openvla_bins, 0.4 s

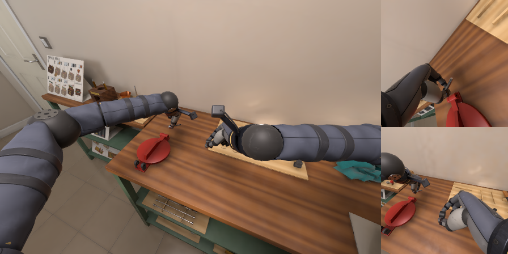R 65 52 489, -53 48 70, 38 -60 70, 5, tips 15 33 124, 16 63 126, 7 44 67, -10 41 60, -22 40 54. L -86 -9 716, -27 70 66, -31 59 -75, 0, tips 15 -36 124, 16 -54 126, 6 -45 64, -10 -41 57, -22 -41 52. Base. Head 0 40. Camera 561, 0 -76 -65

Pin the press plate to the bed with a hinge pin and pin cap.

118 177 168 128 128 128 0 128 128 128 128 128 128 128 128 128 128 128 128 128 128 129 50 109 145 136 100 185 0 128 128 128 128 128 128 128 128 128 128 128 128 128 128 128 128 128 128 128 128
